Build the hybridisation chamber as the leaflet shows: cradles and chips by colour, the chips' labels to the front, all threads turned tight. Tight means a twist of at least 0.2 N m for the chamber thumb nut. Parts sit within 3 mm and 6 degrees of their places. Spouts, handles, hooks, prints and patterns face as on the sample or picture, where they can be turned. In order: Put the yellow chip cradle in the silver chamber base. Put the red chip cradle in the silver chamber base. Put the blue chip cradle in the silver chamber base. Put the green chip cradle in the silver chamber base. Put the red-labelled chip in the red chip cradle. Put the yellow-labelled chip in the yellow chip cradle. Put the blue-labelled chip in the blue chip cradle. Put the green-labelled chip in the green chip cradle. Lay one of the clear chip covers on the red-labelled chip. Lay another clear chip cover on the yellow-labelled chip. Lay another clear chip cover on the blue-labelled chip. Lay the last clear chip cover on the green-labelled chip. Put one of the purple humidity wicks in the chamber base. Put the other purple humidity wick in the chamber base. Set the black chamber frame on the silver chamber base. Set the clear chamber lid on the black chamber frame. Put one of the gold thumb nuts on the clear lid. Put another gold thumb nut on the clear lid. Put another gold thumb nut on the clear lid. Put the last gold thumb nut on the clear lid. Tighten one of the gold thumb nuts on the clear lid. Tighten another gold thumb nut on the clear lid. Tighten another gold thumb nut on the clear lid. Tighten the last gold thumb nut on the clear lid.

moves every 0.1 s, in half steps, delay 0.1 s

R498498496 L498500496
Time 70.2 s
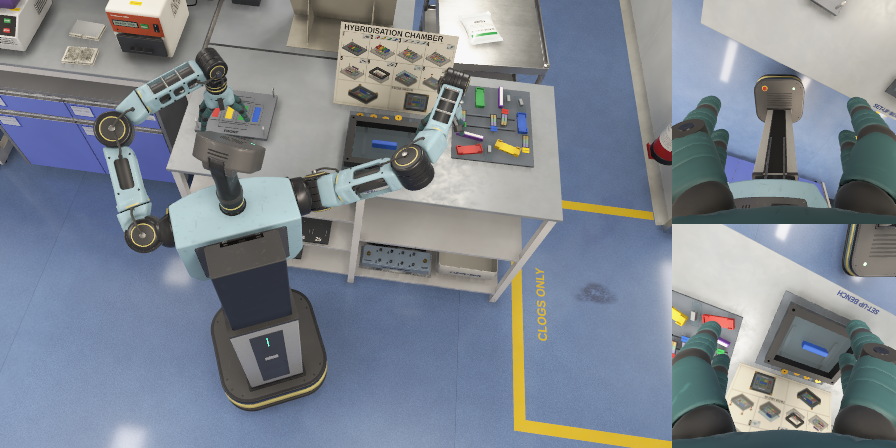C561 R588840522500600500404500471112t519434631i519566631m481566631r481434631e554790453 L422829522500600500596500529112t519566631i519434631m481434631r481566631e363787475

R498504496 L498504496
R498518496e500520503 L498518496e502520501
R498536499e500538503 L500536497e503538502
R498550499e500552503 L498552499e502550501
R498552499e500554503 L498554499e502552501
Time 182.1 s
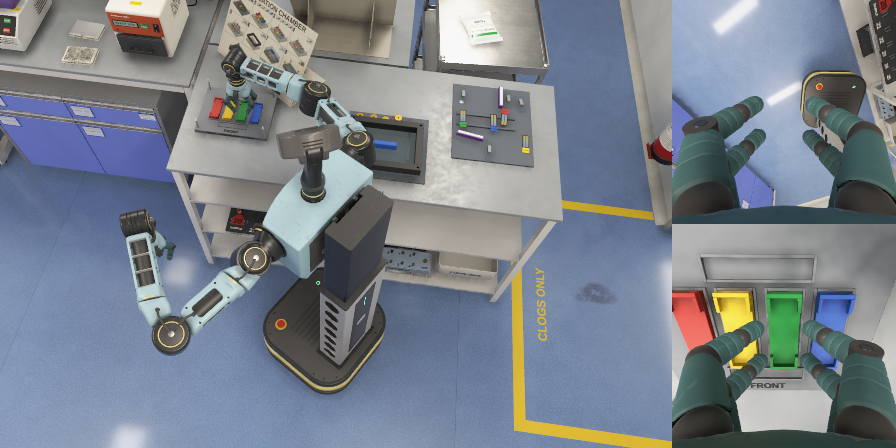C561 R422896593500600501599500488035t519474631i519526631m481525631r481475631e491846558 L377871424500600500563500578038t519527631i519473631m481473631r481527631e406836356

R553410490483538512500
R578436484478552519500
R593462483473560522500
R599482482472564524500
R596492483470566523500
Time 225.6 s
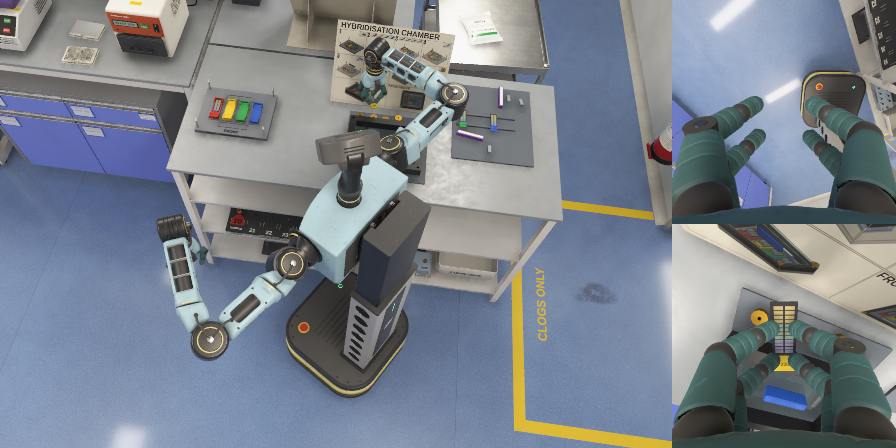C561 R538884595500600500596500528007t519489631i519512631m481512631r481488631e598831544 L401871419500600500562500578038t519527631i519473631m481473631r481527631e429836353

B501501510
B501500511
B503501523
B505502539
B507503551
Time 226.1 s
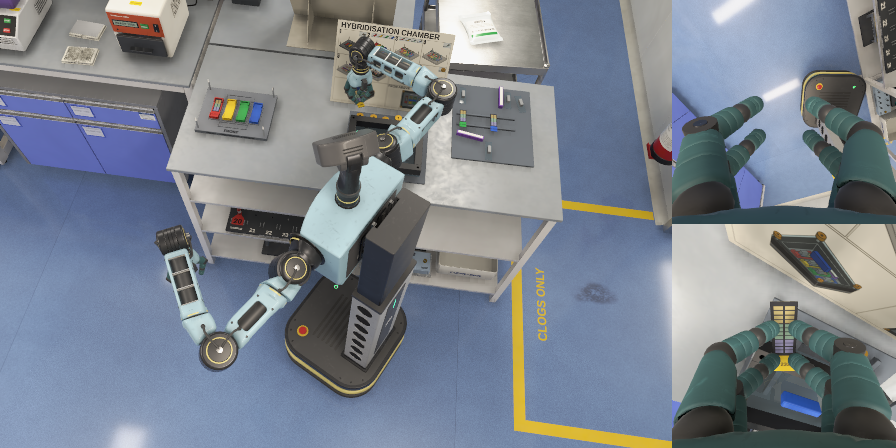C561 R525884596500600500594500535007t519489631i519512631m481512631r481488631e589831549 L402871411500600500556500583038t519527631i519473631m481473631r481527631e434836346

B509503561
B509504568
B509504571
B509504569
B509504565
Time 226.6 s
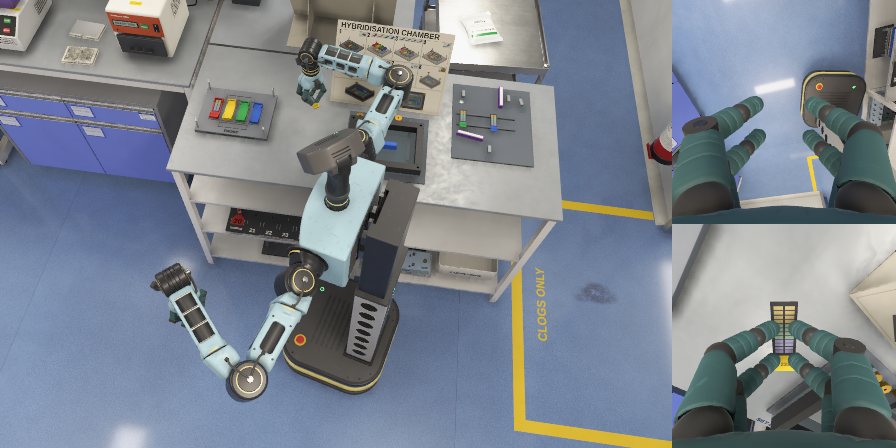C561 R481884592500600500582500557007t519489631i519512631m481512631r481488631e556831562 L407871382500600500534500594038t519527631i519473631m481473631r481527631e454836328

B508503557
B506502547
B505502533
B503501519
hold
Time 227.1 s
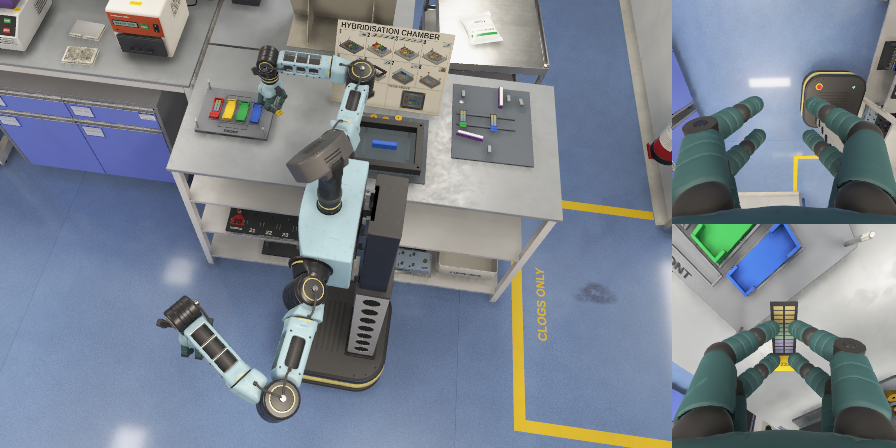C561 R451884582500600500570500571007t519489631i519512631m481512631r481488631e527831567 L416871363500600500517500599038t519527631i519473631m481473631r481527631e473836317

hold
hold
hold
hold
R492500501
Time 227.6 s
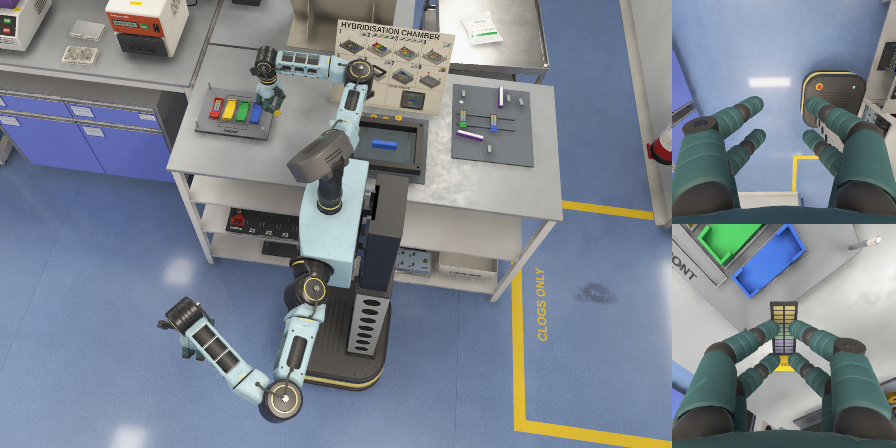C561 R450884582500600500570500571007t519489631i519512631m481512631r481488631e525831567 L416871363500600500516500599038t519527631i519473631m481473631r481527631e474836317

R484500505
R464502511500504500500
R447502517500512500500
R423504522500532500500
R407504527502554501500
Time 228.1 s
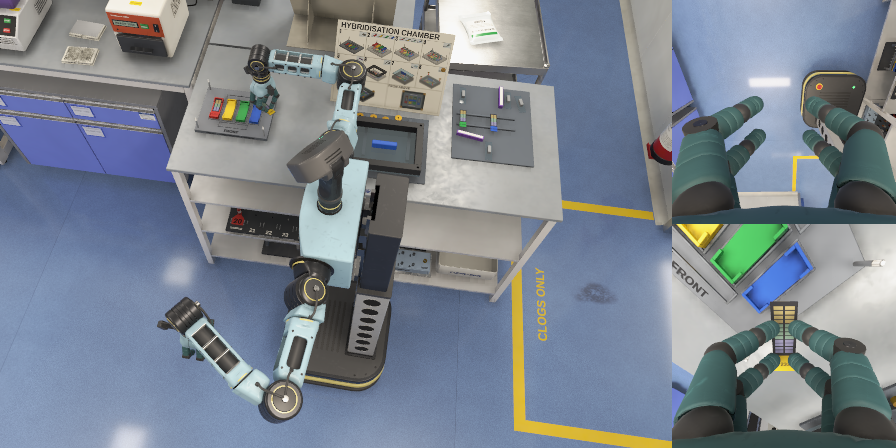C561 R442884585501600500575500566007t519489631i519512631m481512631r481488631e516834569 L416871362500600500516500599038t519527631i519473631m481473631r481527631e474836317

R399504527502568501500
R401506528502576501500
R402508526502580501500
R405514526502580501500
R411530525502576501500
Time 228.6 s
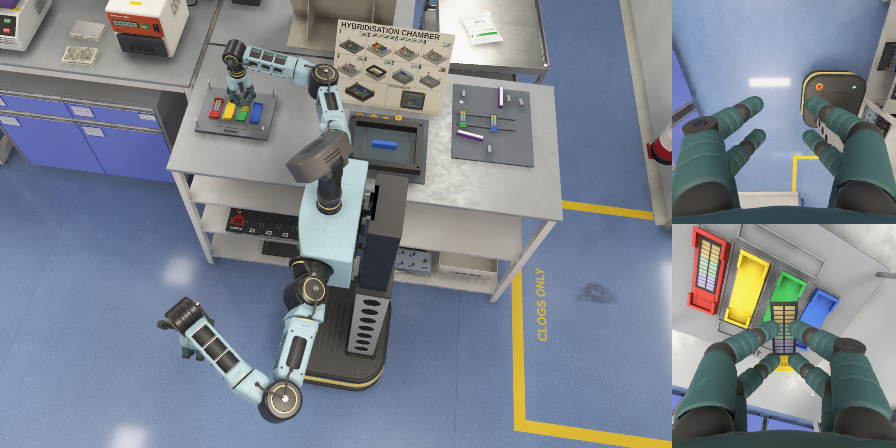C561 R422886591501600499597500524007t519489631i519512631m481512631r481488631e497839569 L416871363500600500516500599038t519527631i519473631m481473631r481527631e474836317

R421544521504566501500
R448550516504544501500
R474546508
R492530504
hold
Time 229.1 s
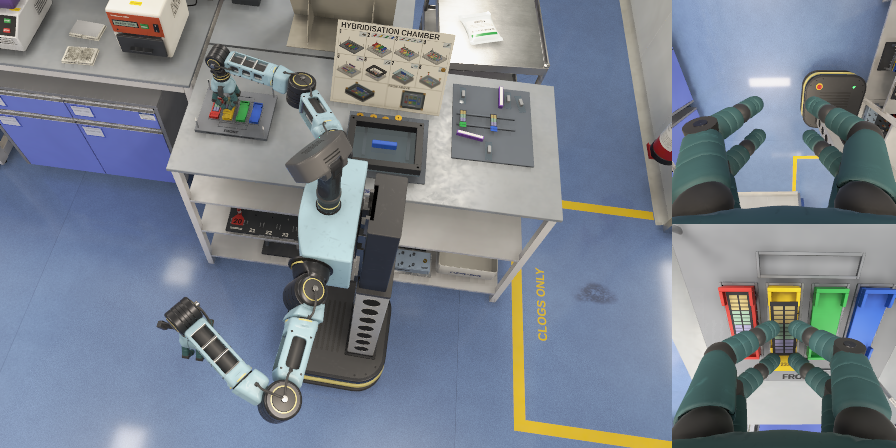C561 R409895594501600500599499488007t519489631i519512631m481512631r481488631e480843563 L416871362500600500516500599038t519527631i519473631m481473631r481527631e474836317

R503504500502502501500
hold
hold
hold
R502500501503500500500
R503504502
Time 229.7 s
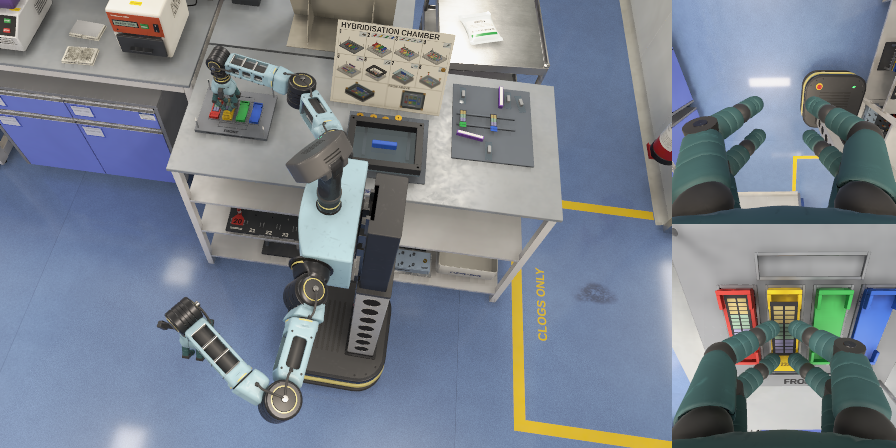C561 R409896594500600500599500487007t519489631i519512631m481512631r481488631e480843563 L416871362500600500516500599038t519527631i519473631m481473631r481527631e474836317

R503506502506500499500
R503510502508500499500
R503508502
R502508501
R501506498
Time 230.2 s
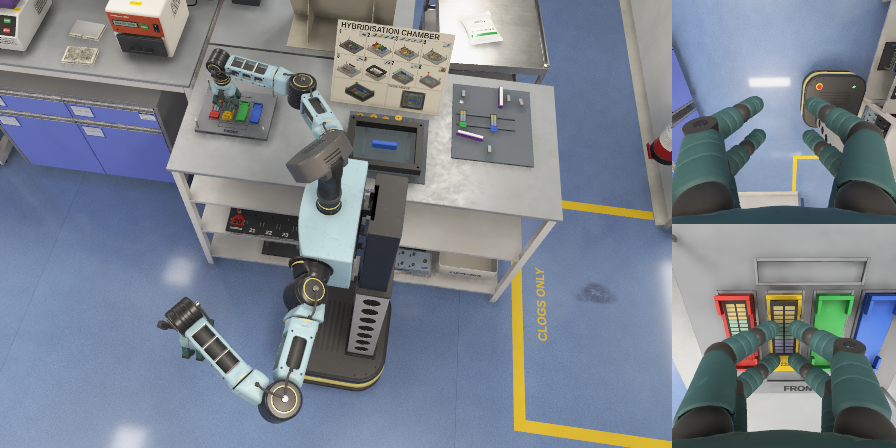C561 R409898595501600504599500487007t519489631i519512631m481512631r481488631e480844564 L416871362500600500516500599038t519527631i519473631m481473631r481527631e474836317

R501504496
R501504496497500500500
R501504498496500502500
R503508500493500502500
R503510502493500502500
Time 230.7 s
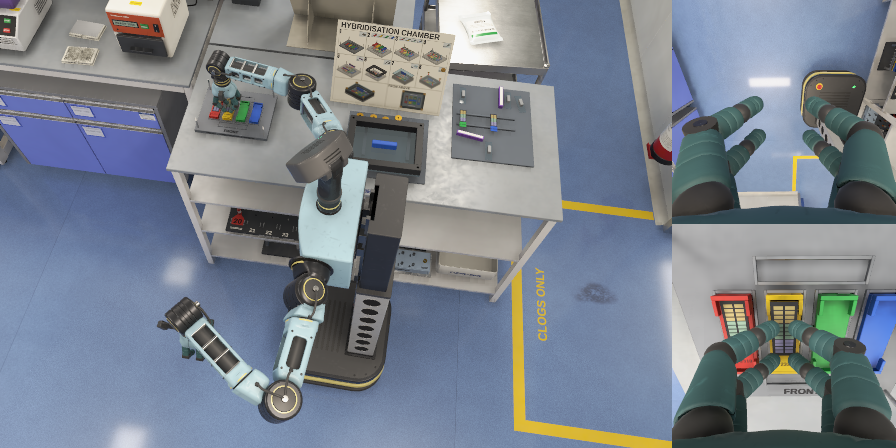C561 R409899595501600504599500487007t519489631i519512631m481512631r481488631e480844563 L416871362500600500516500599038t519527631i519473631m481473631r481527631e474836317

R503508502494500501500
hold
hold
hold
hold
Rt500503498i500494497m500494497r500505497
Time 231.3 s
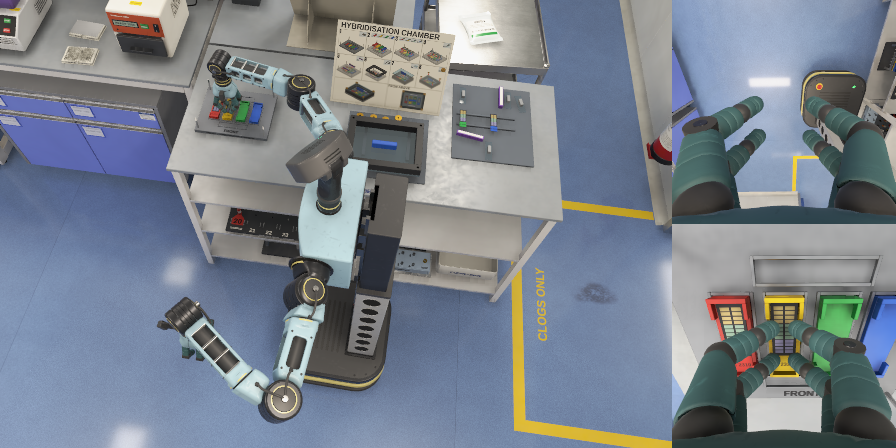C561 R409901595500600500599500487007t519489631i519512631m481512631r481488631e479845563 L416871362500600500516500599038t519527631i519473631m481473631r481527631e474836317

Rt500499500i500500499m500500499r500500499
Rt500496500i500504500m500504500r500496500
Rt500495500m500505500r500496500
Rt500496500
Rm500502500
hold
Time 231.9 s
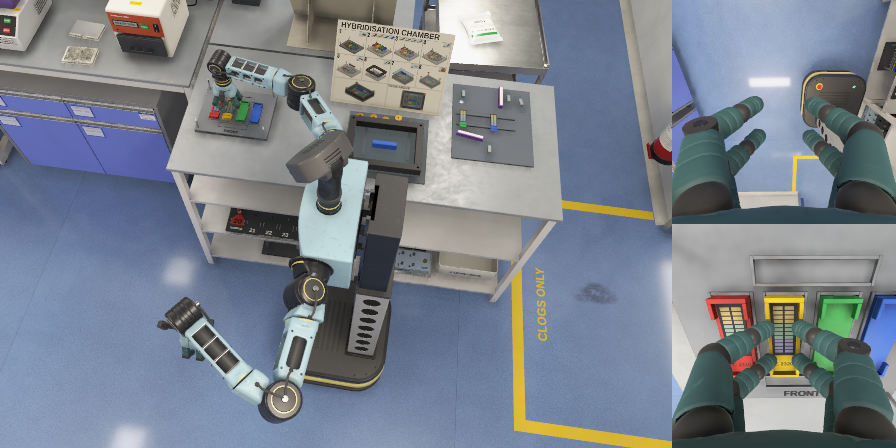C561 R409901595500600500599500487016t519483631i519516631m481516631r481484631e479845563 L416871362500600500516500599038t519527631i519473631m481473631r481527631e474836317

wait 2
R501482498i500501500m500501500r500499500
R502464497
R505438496i500501500
R514418495
R543418490
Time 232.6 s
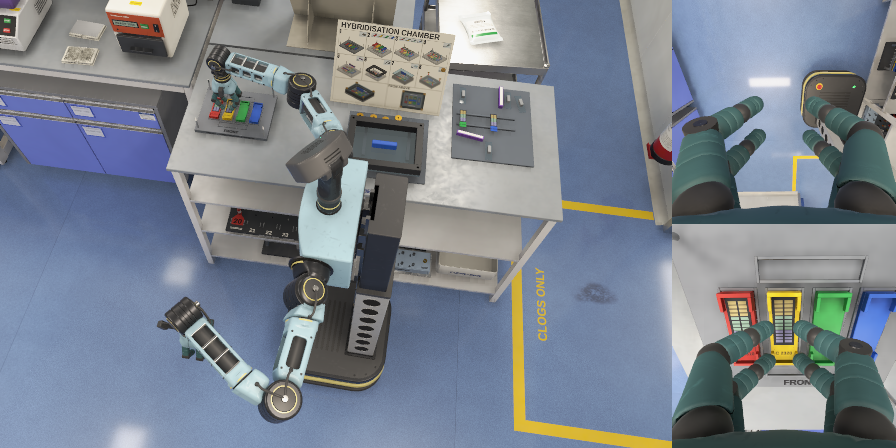C561 R410894595500600500599500487017t519483631i519516631m481517631r481483631e480843563 L416871362500600500516500599038t519527631i519473631m481473631r481527631e474836317

R577430481
R606450473
R621470469
R628482467
R628490464
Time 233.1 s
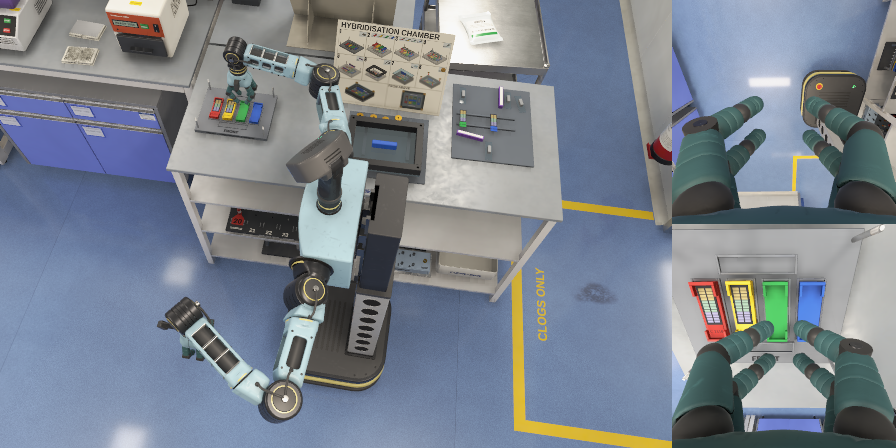C561 R428882591499600501599501487017t519483631i519517631m481517631r481483631e498838569 L416871363500600500516500599038t519527631i519473631m481473631r481527631e474836317

R619494465
R606500470e607474486
R580508478e575482484
R552514484
R529514492
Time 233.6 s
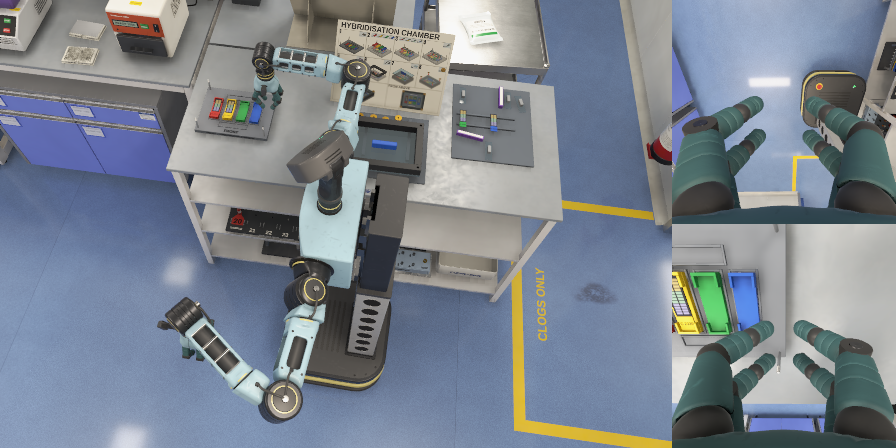C561 R449882585500600501599501487017t519483631i519517631m481517631r481483631e523832567 L416871362500600500516500599038t519527631i519473631m481473631r481527631e474836317

hold
hold
hold
hold
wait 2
B499499494
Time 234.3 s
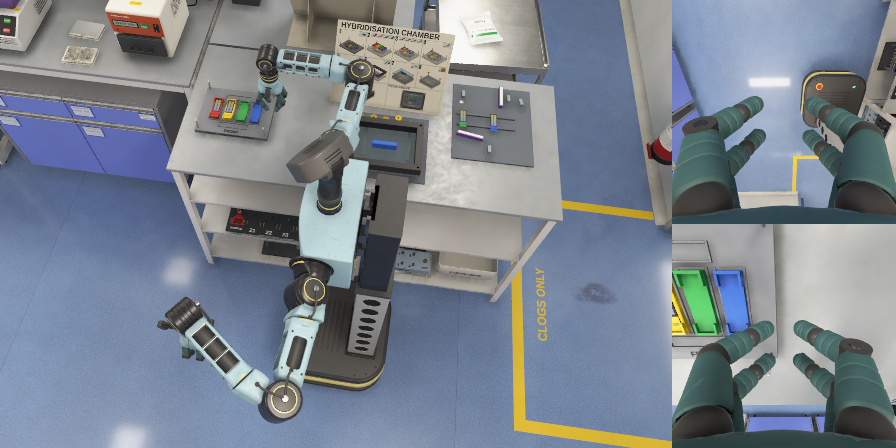C561 R452883584500600500599500487017t519483631i519517631m481517631r481483631e526831567 L416871362500600500516500599038t519527631i519473631m481473631r481527631e474836317

B498499484
B497498472
B496497461
B494496451
B493495443
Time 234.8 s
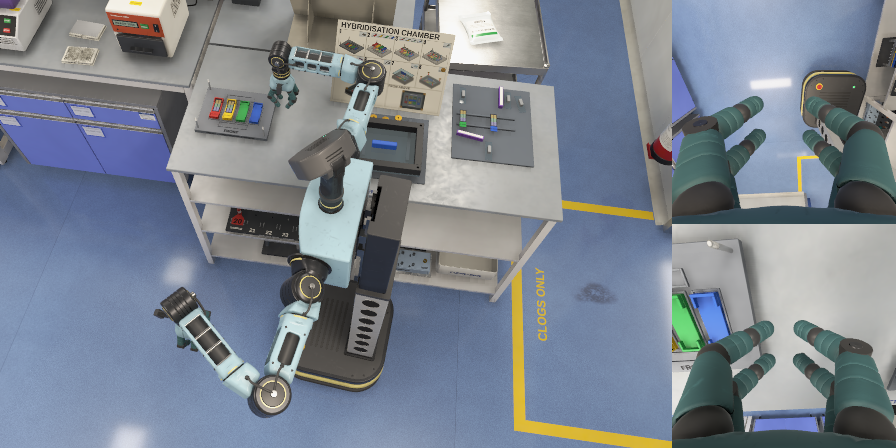C561 R465883589500600500598500479017t519483631i519517631m481517631r481483631e538831566 L411871371500600500524500597038t519527631i519473631m481473631r481527631e466836321

B492495436
B492495430
B491494426
B491494423
B491494423
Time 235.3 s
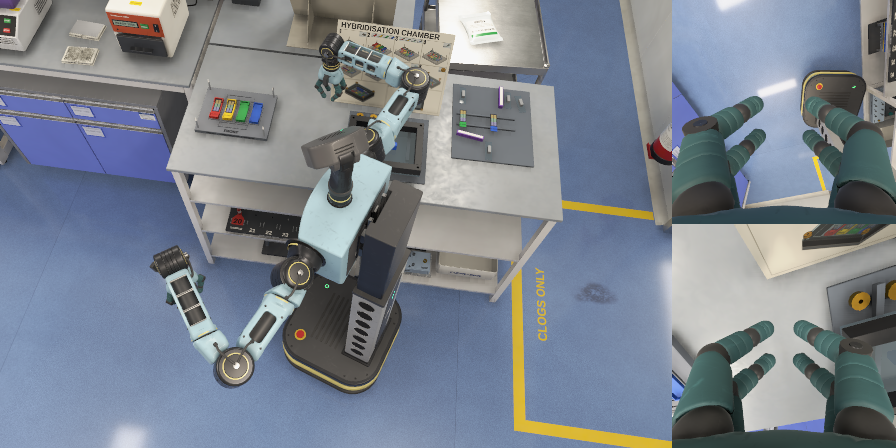C561 R508883599500600500590500455017t519483631i519517631m481517631r481483631e573831558 L403871401500600500547500588038t519527631i519473631m481473631r481527631e443836339

B491494424
B491495428
B492495432
B493495439
B494496446
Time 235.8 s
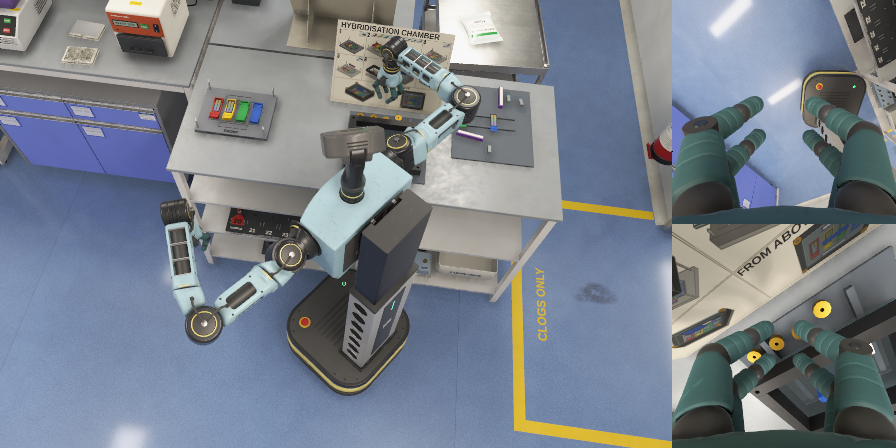C561 R559884596500600500573500432017t519483631i519517631m481517631r481483631e609831539 L402871436500600500570500571038t519527631i519473631m481473631r481527631e423836365

B495497456
B496497466
B497498477
B499499488
hold
